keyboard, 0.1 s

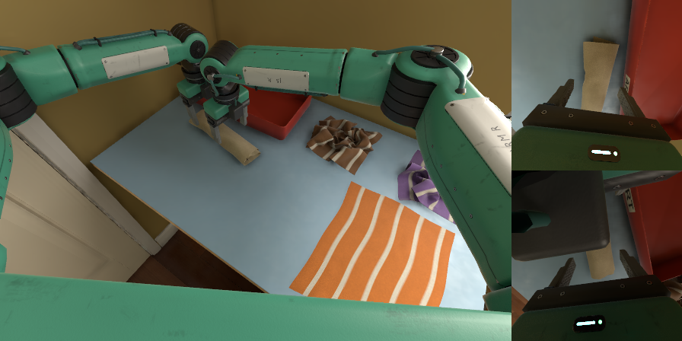R -70 501 503, 1 100 7, 71 -5 70, 86. L -143 504 579, 6 100 1, 71 -5 70, 86. Base. Head 4 54. Camera 574, 0 81 58, 100 0 0

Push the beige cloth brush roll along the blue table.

R> f6 w1 k1 L> f6 j1
